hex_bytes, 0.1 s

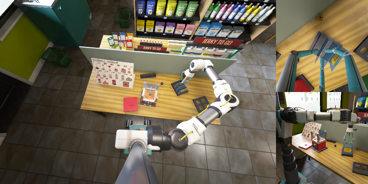R 471 992 506, 0 100 0, 35 0 -94, 28, tips 0 -20 199, 17 10 199, -17 10 199. Base. Camera 1125, -1 93 36, 100 1 0

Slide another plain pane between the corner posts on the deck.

80380184C800800800D76800800800800800800800800800800800800
